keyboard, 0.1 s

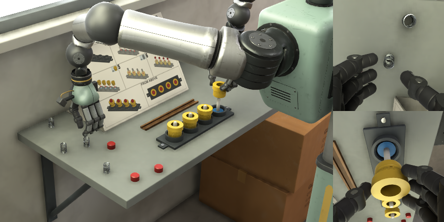R 204 823 1655, -20 94 -29, 75 -4 -66, 46, tips 0 -30 144, 23 25 146, 0 34 147, -23 25 146. L -218 872 1441, 4 100 -4, -74 5 67, 31, tips 0 25 145, 23 -23 146, 0 -23 147, -23 -23 147. Base. Camera 942, 1 49 87, 100 -3 0

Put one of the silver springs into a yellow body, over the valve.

R> f4 x15 L> a1 f8 x1
